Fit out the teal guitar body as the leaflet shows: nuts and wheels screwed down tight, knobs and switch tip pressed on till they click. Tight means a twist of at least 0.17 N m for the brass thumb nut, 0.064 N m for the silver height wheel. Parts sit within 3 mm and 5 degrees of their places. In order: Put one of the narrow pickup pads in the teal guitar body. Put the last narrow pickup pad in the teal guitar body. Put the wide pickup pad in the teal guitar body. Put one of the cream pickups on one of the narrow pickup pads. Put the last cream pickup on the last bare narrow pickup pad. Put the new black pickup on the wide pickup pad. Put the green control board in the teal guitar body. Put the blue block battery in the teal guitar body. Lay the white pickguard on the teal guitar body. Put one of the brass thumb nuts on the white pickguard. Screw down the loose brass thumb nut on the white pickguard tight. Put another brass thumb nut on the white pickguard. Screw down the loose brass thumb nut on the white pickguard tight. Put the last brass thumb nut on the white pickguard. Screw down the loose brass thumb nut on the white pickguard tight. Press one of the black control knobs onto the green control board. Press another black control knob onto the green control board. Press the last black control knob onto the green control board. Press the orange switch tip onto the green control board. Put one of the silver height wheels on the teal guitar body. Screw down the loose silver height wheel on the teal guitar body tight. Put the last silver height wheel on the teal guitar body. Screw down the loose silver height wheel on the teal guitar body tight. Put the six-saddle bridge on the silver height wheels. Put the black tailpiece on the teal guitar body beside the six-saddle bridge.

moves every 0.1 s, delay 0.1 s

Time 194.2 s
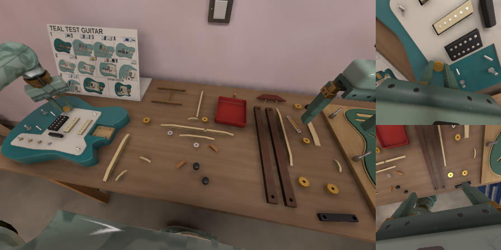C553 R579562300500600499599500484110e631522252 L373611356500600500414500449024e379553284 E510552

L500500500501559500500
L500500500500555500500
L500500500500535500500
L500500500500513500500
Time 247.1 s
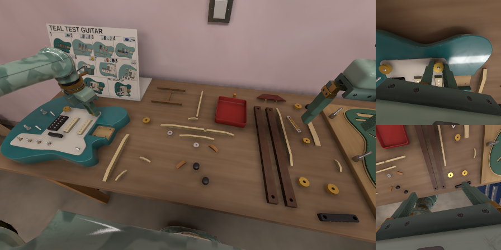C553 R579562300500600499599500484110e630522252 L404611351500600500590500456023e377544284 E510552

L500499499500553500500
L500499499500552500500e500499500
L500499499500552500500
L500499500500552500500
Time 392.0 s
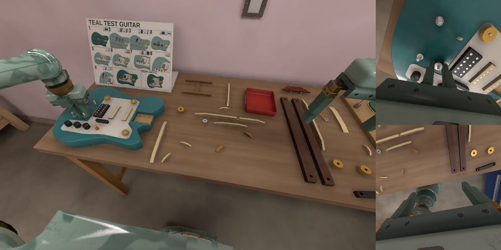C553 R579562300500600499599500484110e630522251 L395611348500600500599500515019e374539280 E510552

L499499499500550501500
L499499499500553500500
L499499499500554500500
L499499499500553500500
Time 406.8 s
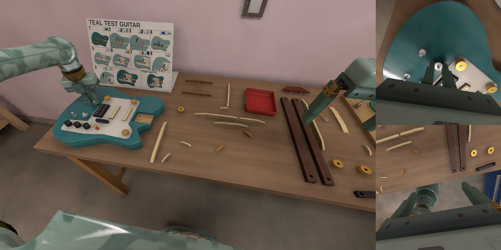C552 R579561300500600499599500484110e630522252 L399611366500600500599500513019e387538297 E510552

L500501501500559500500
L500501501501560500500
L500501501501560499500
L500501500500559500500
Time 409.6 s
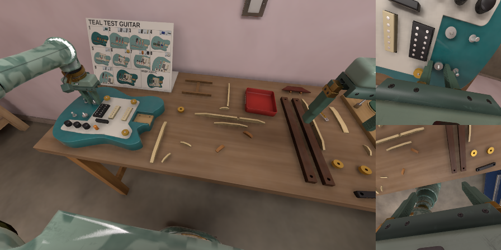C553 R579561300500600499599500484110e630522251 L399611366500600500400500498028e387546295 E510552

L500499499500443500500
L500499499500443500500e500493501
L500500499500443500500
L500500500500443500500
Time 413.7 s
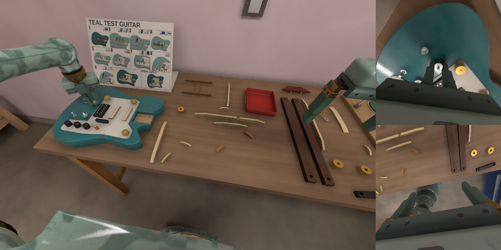C553 R579561300500600499599500484110e631522251 L399611366500600500595500531019e387538296 E510552

L500499500500558500500e500503500
L500499500500557500500
L500499500500557500500
L500499500501557500500
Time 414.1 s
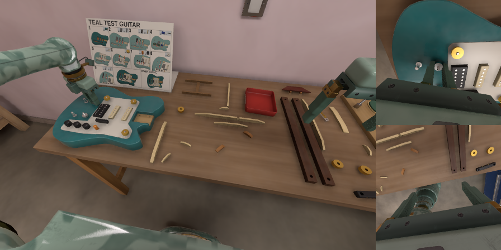C553 R579561300500600499599500484110e630522251 L399611366500600500586500448019e387540296 E510552

L500499500501557500500
L500499500500557500500e500502499
L500499500500557500500
L500499500500558500500
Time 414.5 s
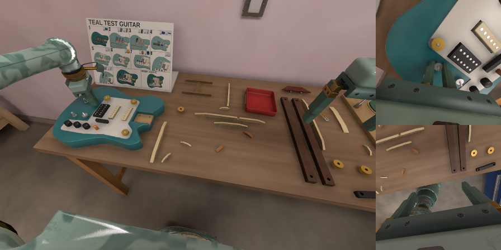C553 R579561300500600499599500484110e631522251 L399611366500600500518500402019e387542296 E510552

L500499500500558500500
L500499500501557500500
L500499500501557500500e499502499
L500499500500558500500
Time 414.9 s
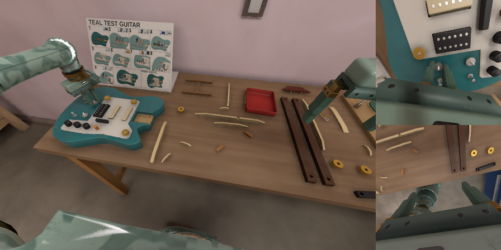C553 R579561300500600499599500484110e630522251 L399612366500600500438500422019e387545295 E510552

L500499500500558500500
L500499500500557500500
L500499500500557500500
L500499500500553500500e500501500
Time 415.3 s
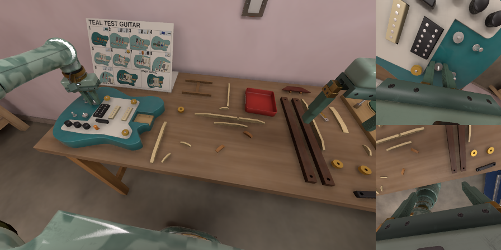C553 R579562300500600499599500484110e630522251 L399612366500600500400500496019e387546295 E510552

L500499500500534499500
L500499500500513499500
hold
hold
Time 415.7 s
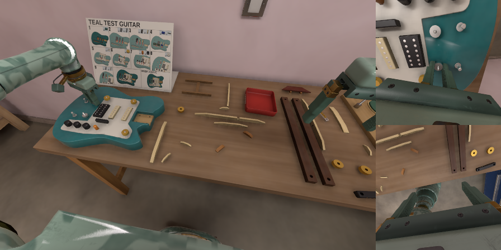C553 R579561300500600499599500484110e630522251 L399612366501600500411501546019e387547295 E510552

L500499500501499500514
L500499500501499500509
hold
hold
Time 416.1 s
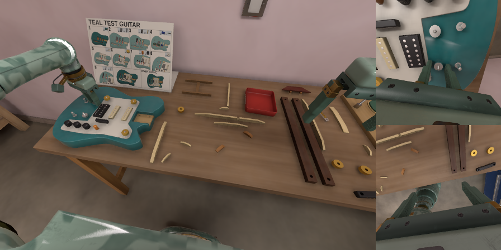C553 R579561300500600499599500484110e630522251 L399611366501600500411500546028e386547295 E510552

L500500500500496500500
L500499500500477500500
L500498499500456500500
L500498499500445500500
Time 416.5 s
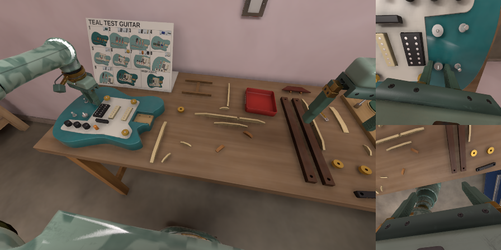C553 R579561300500600499599500484110e630522251 L399611366501600500406500533028e387546295 E510552

L500499500500443500500
L500499500499443500500e502493502
L500499499499443500500
L500499499500443500500
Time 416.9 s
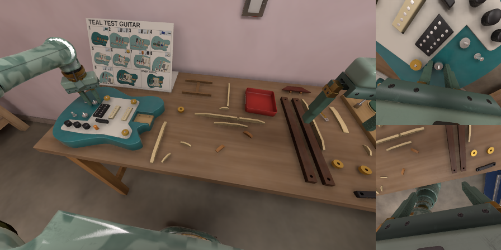C553 R579561300500600499599500484110e630522251 L399611366500600500412500453028e387545295 E510552

L500500499500442500500
L500500500500443500500
L500499500500443500500e500494500
L500499499500443500500
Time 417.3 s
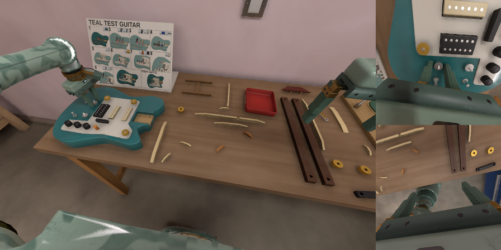C553 R579562300500600499599500484110e630522252 L399611366500600500467500406028e387543296 E510552

L500499499500443500500
L500500500500443500500
L500500500500443500500e502493503
L500500499500443499500
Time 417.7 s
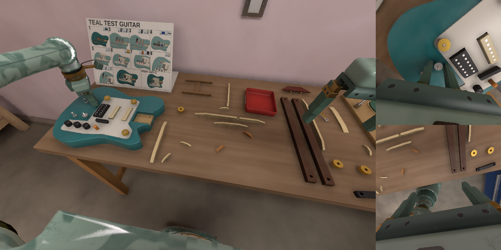C553 R579561300500600499599500484110e630522252 L399611366500600500549500413028e387541296 E510552

L500498499500444499500
L500499499499443500500
L500500500499443500500
L500500500500444500500
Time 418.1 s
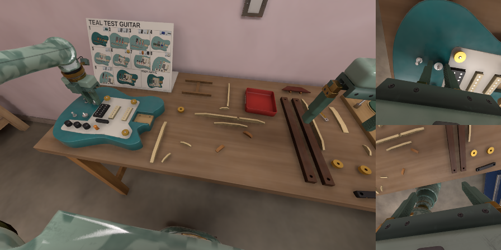C553 R579562300500600499599500484110e630522252 L399611366500600500598500479028e387539296 E510552

L500499500500443500500e501493500
L500499499500443500500
L501499499500443500500
L500500499500444500500
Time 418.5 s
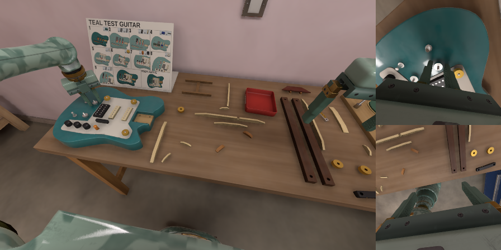C553 R579562300500600499599500484110e630522252 L399611366500600500574500568028e388537297 E510552

L500499500500443500500e502492501
L500499500500444500500
L500499500500447500500
L500499500500466500500
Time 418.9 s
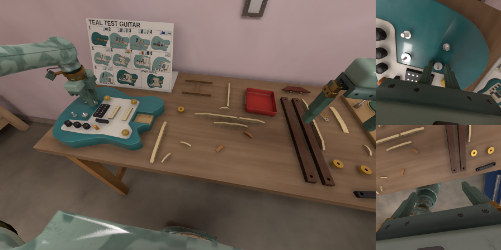C553 R579561300500600499599500484110e630522251 L399611366500600500499500600028e388534298 E510552

L500499499500487500500
L500500499
hold
L500500500500501500472
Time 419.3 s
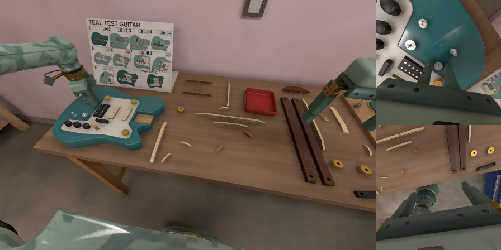C553 R579561300500600499599500484110e630522251 L399611366500600500469500595028e389534298 E510552

hold
hold
hold
L500499500500504500500
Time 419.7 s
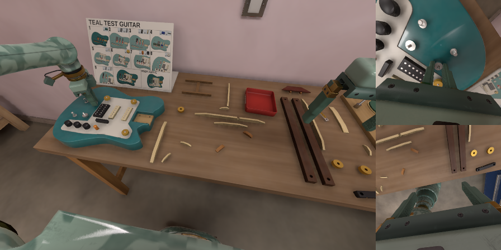C553 R579561300500600499599500484110e630522252 L399611366500600500470500595019e389534298 E510552

L500499500500523500500
L500499500501544500500
L500499500501555500500e498503499
L500499500500556500500
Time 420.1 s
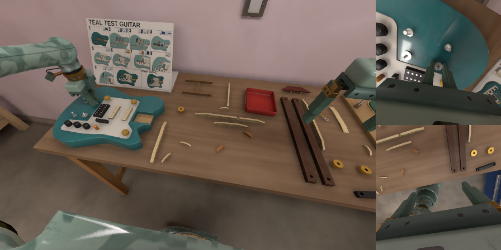C553 R579561300500600499599500484110e630522252 L399611366500600500513500599019e388535297 E510552

L500499500500556500500
L500499500500556500500
L500499500500557500500
L500499500500557500500e500503500
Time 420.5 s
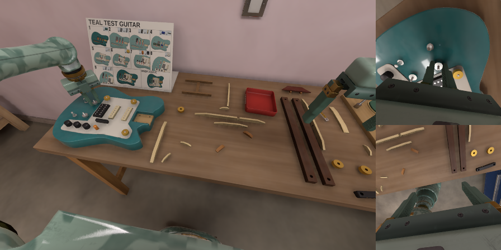C553 R579561300500600499599500484110e631522251 L399611366500600500583500556019e388537297 E510552

L500499500500557500500
L500499500500557500500
L500499500500557500500
L500499500501557500500
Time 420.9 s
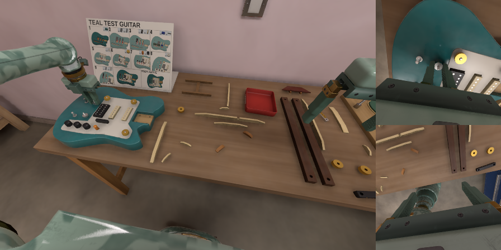C553 R579562300500600499599500484110e631522251 L399611366500600500597500476019e387539296 E510552

L500499500501557499500
L500499500500557500500e500502500
L501499500500556500500
L501499500500557500500
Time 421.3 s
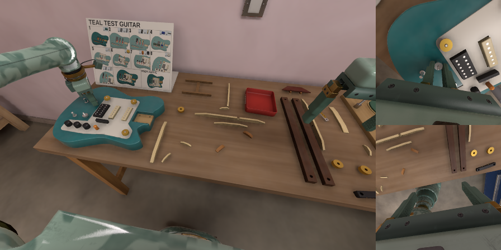C553 R579561300500600499599500484110e631522251 L399611366500600500546500411019e387541296 E510552

L501499500500557500500
L500499500501557500500
L501499500501557500500e499502499
L500499500500556500500
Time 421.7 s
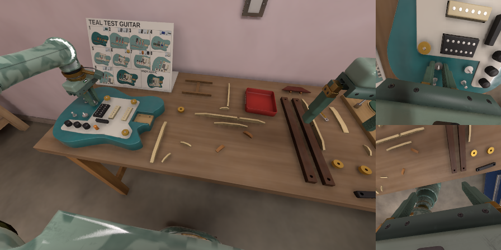C553 R579561300500600499599500484110e630522251 L399611366500600500464500407019e387544295 E510552

L501499500500556500500
L501499500501557500500
L500499500500557500500
L500499500500557500500e501502501
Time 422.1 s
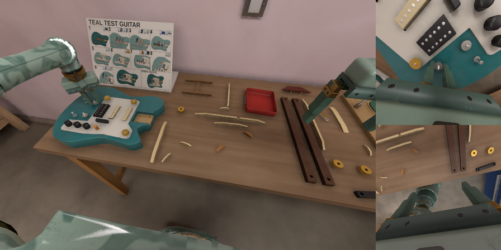C553 R579561300500600499599500484110e631522251 L399611366500600500411500455019e387545295 E510552

L500499500500556499500
L500499500501553499500
L500499500501533500500
L500499500500512500500
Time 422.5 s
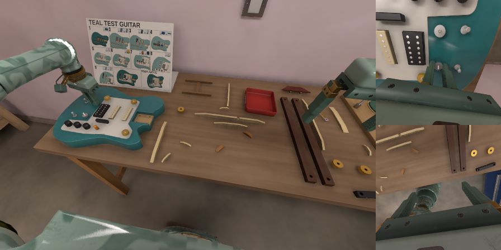C553 R579562300500600499599500484110e630522252 L399612366501600500409500541019e387547295 E510552

hold
hold
L500499500501500500514
L500499500501500500509
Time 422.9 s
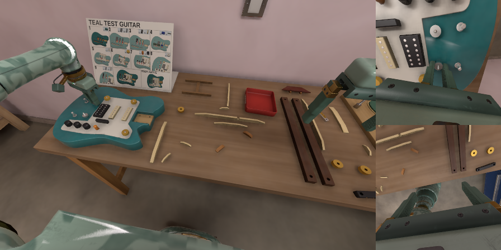C553 R579562300500600499599500484110e630522252 L399612366501600500411501545019e387547295 E510552

hold
hold
L500499499499496500500
L500499499499475500500
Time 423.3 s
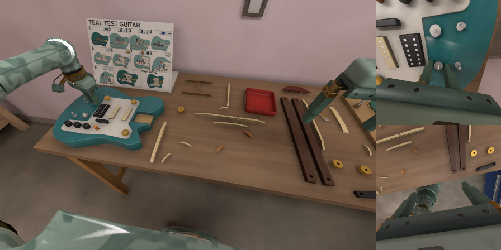C553 R579562300500600499599500484110e630522251 L399611366501600500410500545028e387547295 E510552

L500499500500454500500
L500499500500444500500e499494499
L500499499500442500500
L500499499500441500500
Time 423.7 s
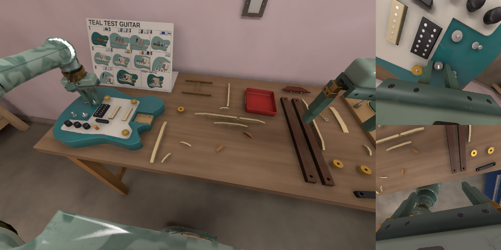C553 R579562300500600499599500484110e630522251 L399611366501600500401501490028e387546295 E510552

L500500499500441500500
L500500500500442500500e500494500
L500499500500442500500
L500499500499441500500
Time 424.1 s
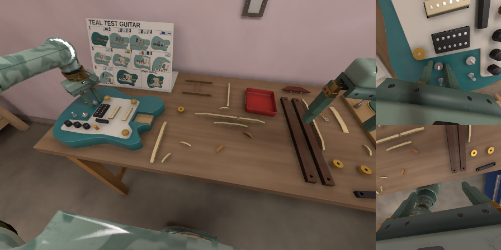C553 R579561300500600499599500484110e631522251 L399611366500600501453501412028e386544295 E510552

L500500499499441500500
L500499500500441500500
L500499499500442500500e500493501
L500499499500441500500
